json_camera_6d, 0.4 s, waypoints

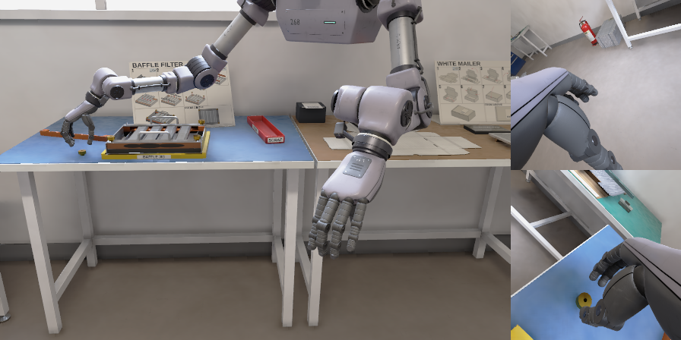R -585 -95 1403, -1 94 34, -96 8 -26, 40, tips 15 19 124, 23 75 125, 5 74 125, -13 75 122, -34 75 109. L 139 105 706, -1 94 34, 67 -25 70, 96, tips 15 12 123, 26 -105 124, 5 -106 125, -16 -106 122, -40 -102 103. Base. Camera 1225, 1 -94 -34
{"right": {"position": [-0.585, -0.095, 1.403], "rotation": [0.272, 0.330, -0.904, -0.962, 0.083, -0.259], "gripper": 0.040, "thumb": [0.015, 0.019, 0.124], "index": [0.023, 0.075, 0.125], "middle": [0.005, 0.074, 0.125], "ring": [-0.013, 0.075, 0.122], "little": [-0.034, 0.075, 0.109]}, "left": {"position": [0.139, 0.105, 0.706], "rotation": [-0.742, -0.235, 0.628, 0.670, -0.250, 0.699], "gripper": 0.096, "thumb": [0.015, 0.012, 0.123], "index": [0.026, -0.105, 0.124], "middle": [0.005, -0.106, 0.125], "ring": [-0.016, -0.106, 0.122], "little": [-0.040, -0.102, 0.103]}, "base": [0.000, 0.000, 0.000]}

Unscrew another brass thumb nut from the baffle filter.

{"right": {"position": [-0.558, -0.130, 1.391], "rotation": [-0.054, 0.344, -0.937, -0.999, -0.025, 0.048], "gripper": 0.040, "thumb": [0.015, 0.019, 0.124], "index": [0.023, 0.075, 0.125], "middle": [0.005, 0.074, 0.125], "ring": [-0.013, 0.074, 0.122], "little": [-0.034, 0.075, 0.109]}, "left": {"position": [0.139, 0.105, 0.706], "rotation": [-0.742, -0.234, 0.628, 0.670, -0.250, 0.699], "gripper": 0.096, "thumb": [0.015, 0.012, 0.123], "index": [0.026, -0.105, 0.124], "middle": [0.005, -0.106, 0.125], "ring": [-0.016, -0.106, 0.122], "little": [-0.040, -0.102, 0.103]}, "base": [0.000, 0.000, 0.000]}
